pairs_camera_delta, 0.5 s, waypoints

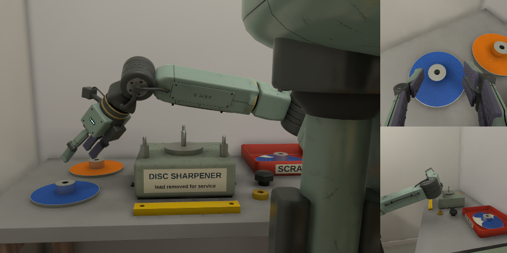R -257 58 781, -63 63 46, 48 -16 86, 64. Camera 304, 0 -98 -18

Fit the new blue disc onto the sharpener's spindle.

position x=-30 y=+54 z=+9 rotation rx=+0.1 ry=-1.2 rz=+0.2
